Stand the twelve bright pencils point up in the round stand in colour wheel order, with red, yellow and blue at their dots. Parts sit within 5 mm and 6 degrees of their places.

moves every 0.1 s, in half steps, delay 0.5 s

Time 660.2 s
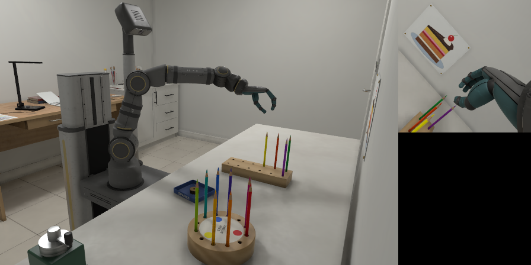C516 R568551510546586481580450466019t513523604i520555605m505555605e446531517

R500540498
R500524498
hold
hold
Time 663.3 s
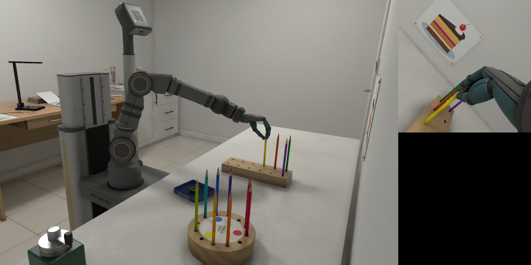C516 R567577510542589482582454465000t513533604i520546606m505546605e449531518

hold
hold
hold
hold
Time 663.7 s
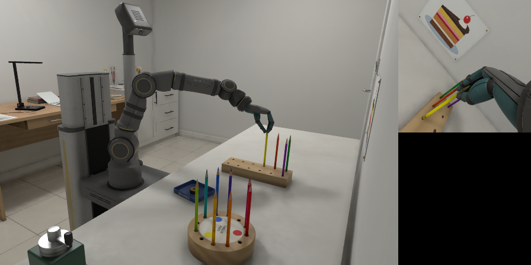C516 R568570510526596488588471463000t512534604i520546605m505545605e453533516

R498496488
R495494472
R491488447499504496500
R482486422497510494500
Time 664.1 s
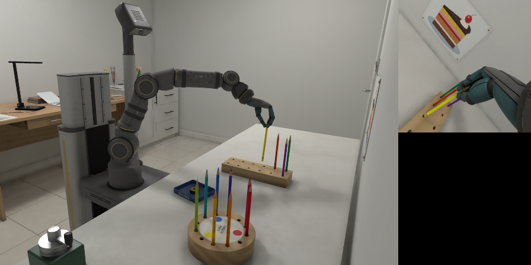C516 R567566510523597490589475463000t512534604i520546605m505545605e454533516

R474482397494518487500
R466482378489526482500
R459482369486532478500
R454484368484536478500
R451488371484540480500
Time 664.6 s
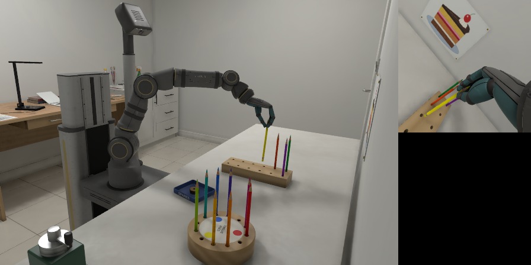C516 R567565506524597490589474462000t512534604i520546605m505545605e452533515

R449490373485542482500
R450490375487544486500
R448492375490546492500
R446492376493548495500
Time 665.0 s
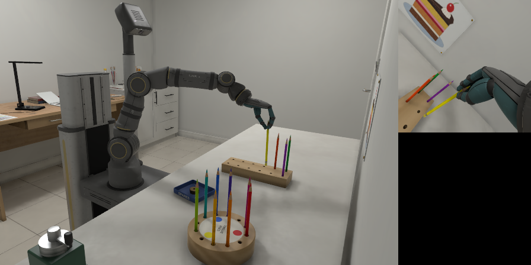C516 R562563487531593481580464452000t512534604i520546605m505545605e446531514

R444494378496548499500
R442494378498548498500
R440496381498548500500
R438496379500550500500
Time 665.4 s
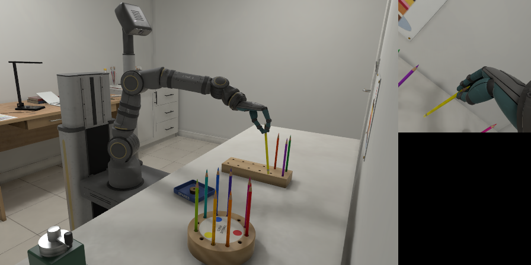C516 R554561467533588466563453439000t512534604i520546605m505545605e443530513

R436498379502550502500
R432500378507548503500
R428502381511546504500
R424502381517544503500
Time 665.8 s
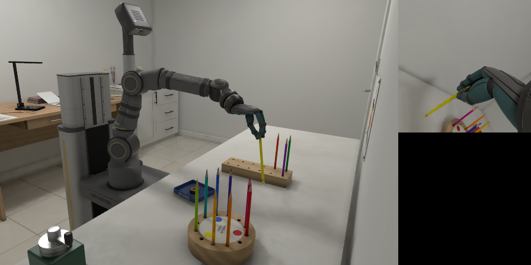C516 R545560447525587457545450426000t512534604i520546605m505545605e446531511

R420504382521542502500
R416506383525538502500
R411510388525534502500
R409516396520528500500
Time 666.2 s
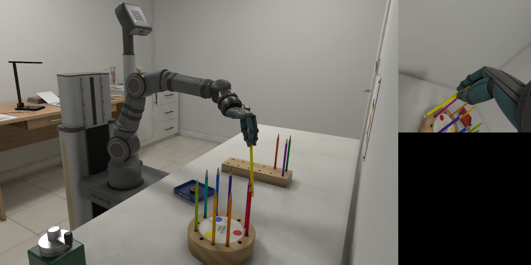C516 R535560428512588454524452415000t512534604i520546605m505545605e452533507

R411522410516522499500
R425526432
R441528455
R463526476
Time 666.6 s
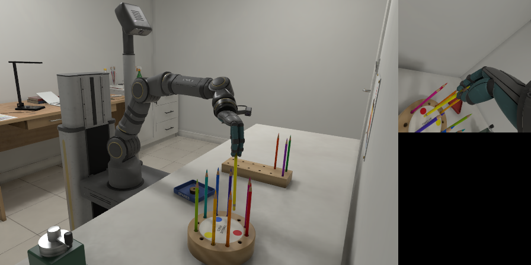C516 R522561409501593463504463407000t512534604i520546605m505545605e458537498

R482522489
R493516495
R500512498
hold
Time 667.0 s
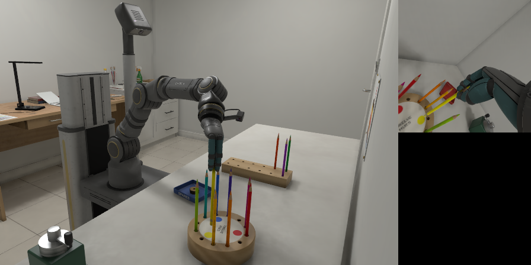C516 R509564396497596471493471404000t512534604i520546605m505545605e457540492

hold
hold
hold
hold
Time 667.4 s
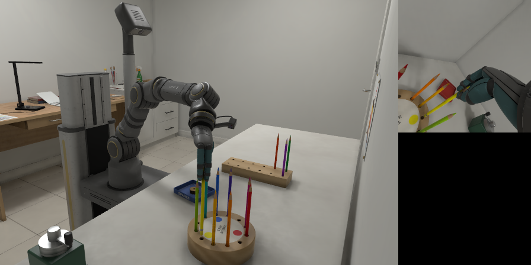C516 R506568394497596471493471404000t512534604i520546605m505545605e456539493

hold
R500500500
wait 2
R500502502
R498506502
R498508502
R500510500
R500512500
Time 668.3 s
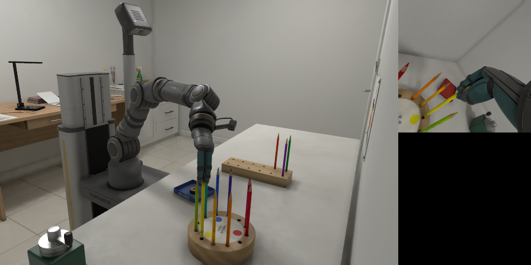C516 R506568394497596471493471405000t512534604i520546605m505545605e456539493

R500512500
R500510500
hold
hold
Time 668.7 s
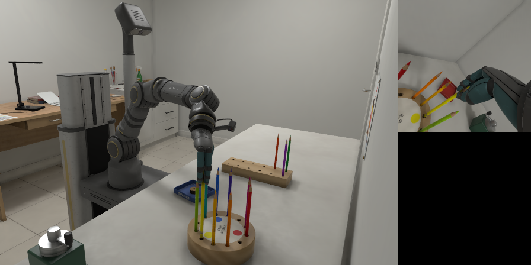C516 R506569394497596471493471405000t512534604i520546605m505545605e456539493

hold
hold
hold
hold
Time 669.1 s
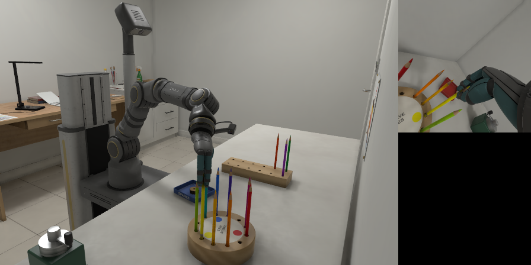C516 R506571394497596471493471405000t512534604i520546605m505545605e456539493

R500514498
R500530498
R499542496
R499540496
R500530498
hold
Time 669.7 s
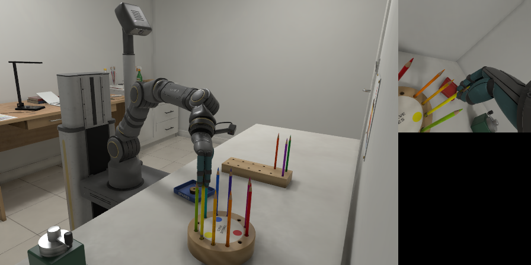C516 R506571394497596471493471405000t512534604i520546605m505545605e456539493

hold
hold
hold
R499500496t501502499i500498499m500500499
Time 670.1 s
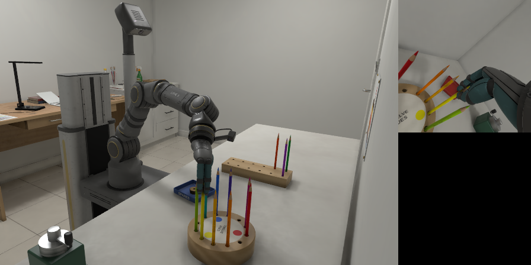C516 R506577394497596471493471405000t512534604i520546605m505545605e456539493

R499500494t500497500i500503500m500504500
R499500492t500491500i500508500m500509500
R499498492t500490501i500509500m500510501
R499494494i500507500
R499486496t500496500i500503500
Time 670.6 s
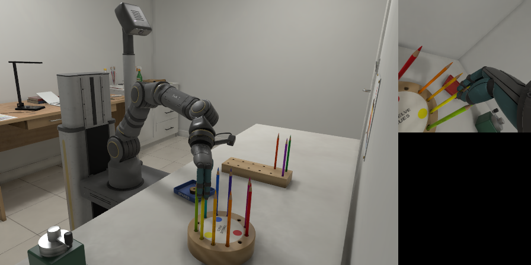C516 R506578394497596471493471405000t513534604i520546605m505545605e457539493

R500470500
R503450506
R512430522
R526420542500498500500
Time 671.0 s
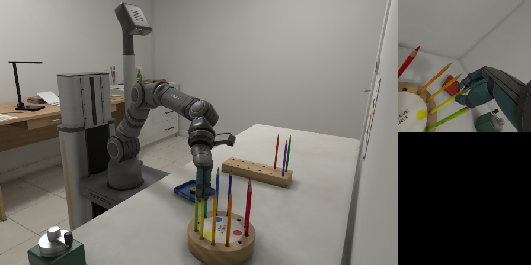C516 R506578393497596471493471405017t513525605i520555605m505555605e457539493

R543424570496490499500
R559434593489482498500
R568450610485474497500
R574462619481468497500
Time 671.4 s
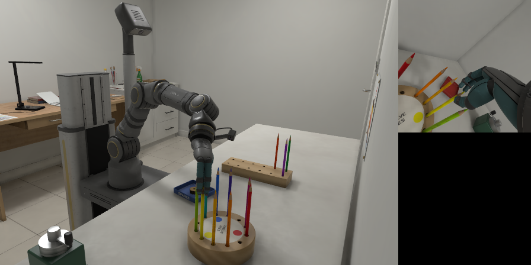C516 R506572394497596471493471405020t513523604i520556605m505556605e457539493

R574474623481462495500
R575480625481458493500
R574486623483456493500
R574488621484454493500
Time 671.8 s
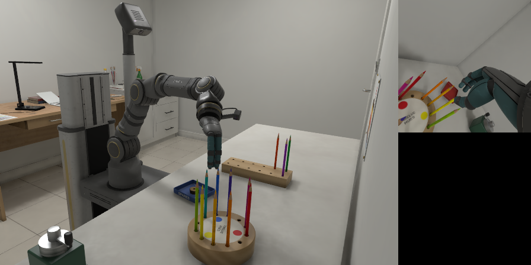C516 R514561406500594467500467406020t513523604i520556605m505556605e454535499

R574492619489452494500
R573494617491452494500
R571496615491452494500
R571498615493452493500
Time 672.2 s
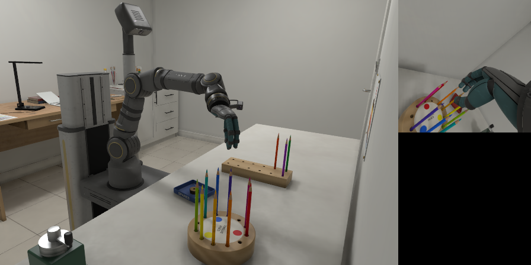C516 R526557426511590458519457412020t513523604i520556605m505556605e446531508

R571498615493450495500
R573500615493450495500
R575502617495450497500
R576504619496452499500
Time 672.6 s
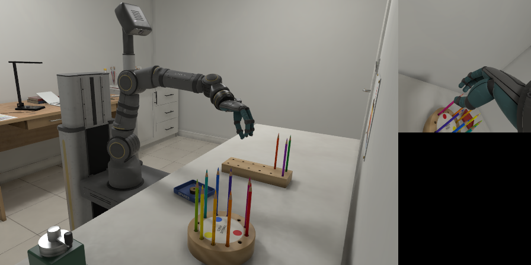C516 R540556447527586457541449424020t513523604i520556605m505556605e441529512

R578506618498454502500
R578506620501456504500
R580510620501460506500
R580514618501464506500
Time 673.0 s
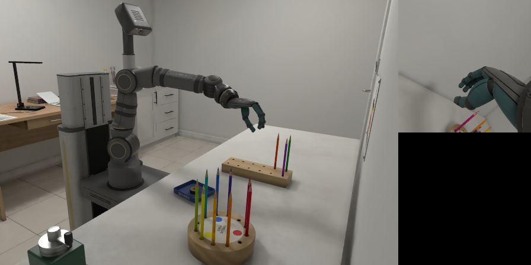C516 R550555463539584462556446437020t513523604i520556605m505556605e439529514

R577520614501470504500
R571526605501478504500
R556532586
R539534558
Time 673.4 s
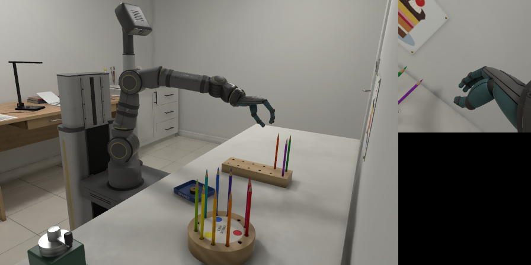C516 R562556483545585472571447453020t513523604i520556605m505556605e443530514

R522530533
R511524514
R503518504
R500512498
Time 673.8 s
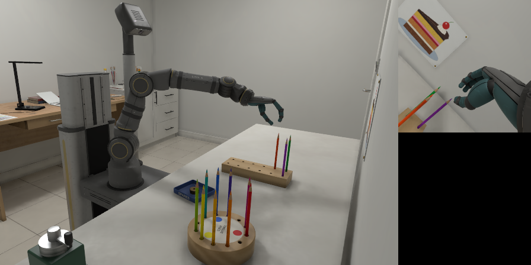C516 R574560500546586478578449463020t513523604i520556605m505556605e452532516

hold
hold
hold
hold
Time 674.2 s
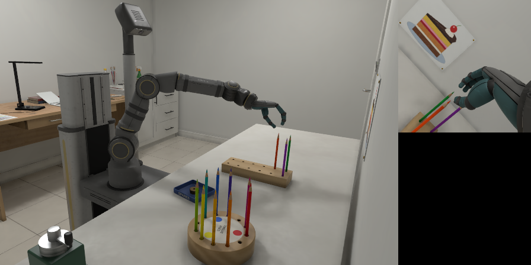C516 R577565505546586478578449464020t513523604i520556605m505556605e455534517

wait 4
R499514496t500505500i500495500m500495500
R501532496
R501550496i500495500m500494500
R502560498t500504500i500495500m500494500
R500558498t500504500i500496500
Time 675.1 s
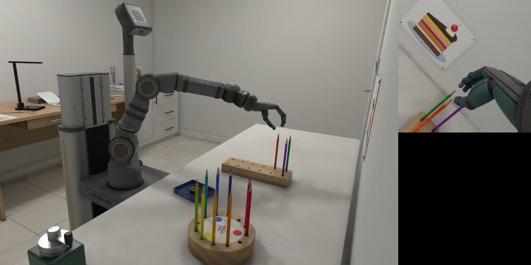C516 R577566505546586478578449464020t513523604i520556605m505556605e455534517

R500548500t500502500i500498500m500499499
R500532498t500501499i499499499m500498499
Rt500501500i500499500m500499500
Ri500499500m500499500
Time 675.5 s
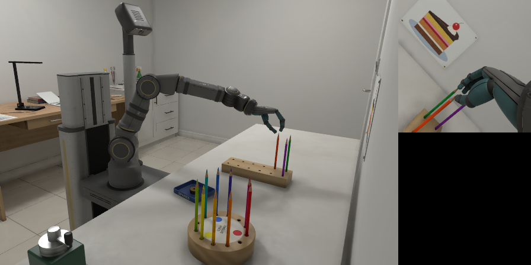C516 R577572504546586478578449464009t513528604i520550605m505549606e456534517

hold
Rt500502500
Ri499498500
Rt500503499m500498499
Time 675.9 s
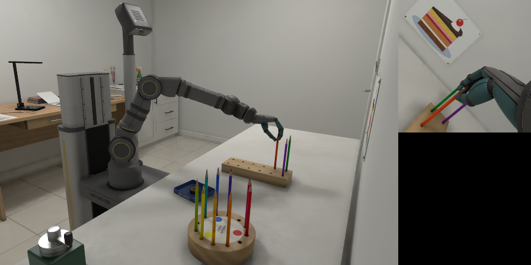C516 R577578504546586478578449464004t513530604i520547605m505547605e457535518

Rt500505498i499497499m500497499
hold
Rt500505499i500496499m500497499
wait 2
Rt501505499
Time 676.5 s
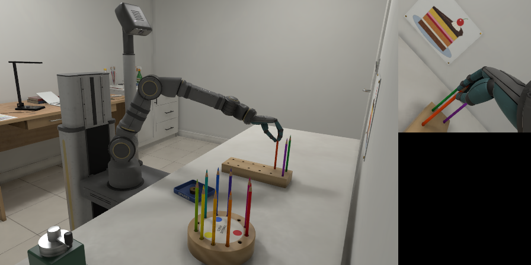C516 R577578504546586478578449464002t513532604i520547606m505546605e457535518

hold
hold
R501486496506500511500
R503472493512502524500i499496499m500498500
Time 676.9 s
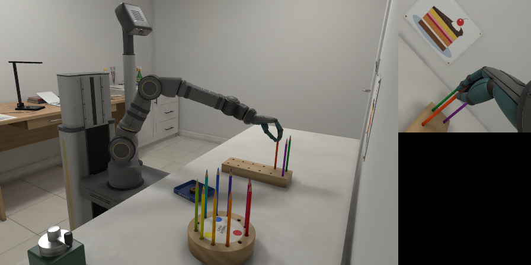C516 R577578504546586478578449464000t512533604i521546606m505545605e457535518

R505454493518500535500
R506444497521498541500
R502442502518496533500t500503499
R500448502512496522500t500504499m500498499
R498464502
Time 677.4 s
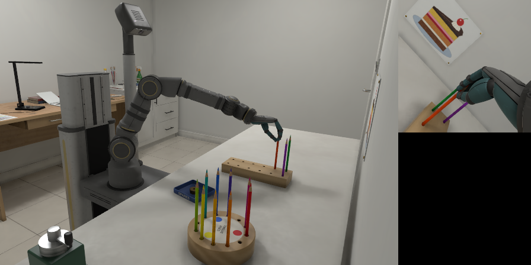C516 R577577504544587479579451463000t513534604i521546606m505544605e458535517

R498480500503498506500
hold
R500496498
hold
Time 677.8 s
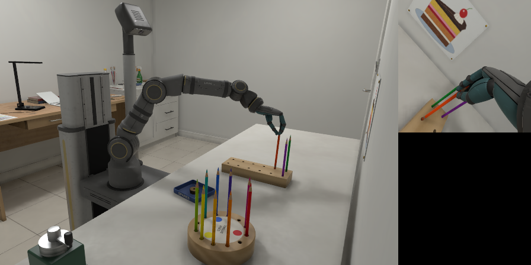C516 R577570504526596488587471459000t513534604i521545606m505543605e463538513

hold
R494496489
R488494476
R475488452500504500500
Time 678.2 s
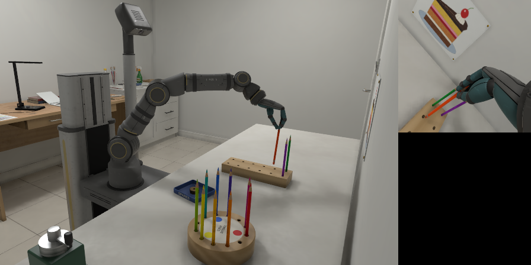C516 R577566504523597490588475460000t512534604i521545606m505543605e465539513

R465484427500508498500
R450482403500514498500
R440482389500518498500
R432482380500522500500
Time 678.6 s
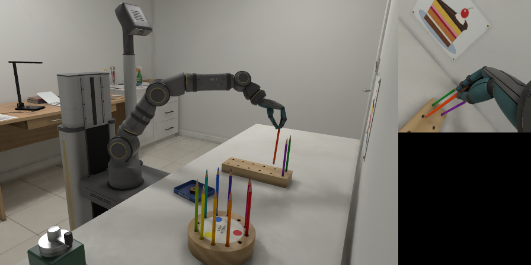C516 R577566503523597490588475460000t512534604i521545606m505543605e464539512

R428482377500526500500
R426484377500530500500
R426488377500532498500
R426490377500534498500
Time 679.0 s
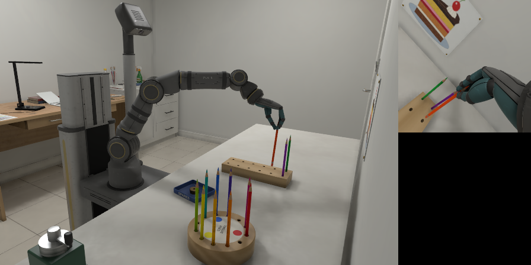C516 R570563490523597488585474455000t512534604i521545606m505543605e458535510

R428490377498534498500
R428492377498534498500
R427494375500536498500
R429496374500536498500
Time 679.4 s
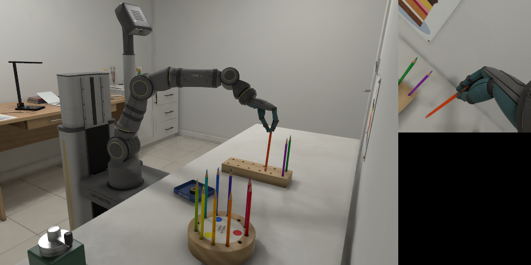C516 R558561468521596485576474441000t512534604i521545606m505543605e451533509

R431496374500536498500
R433498374500534498500
R435500373500534498500
R439502371498532498500
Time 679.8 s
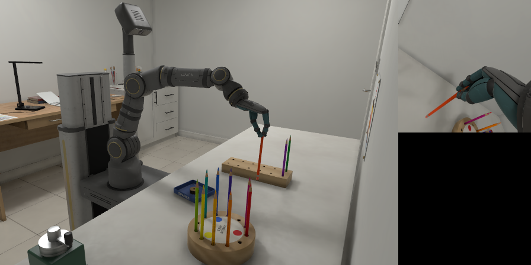C516 R548560451519596481565473429000t512534604i521545606m505543605e448532507

R440504368498530498500
R448508365498528500500
R456512366500524500500
R469518369500520500500
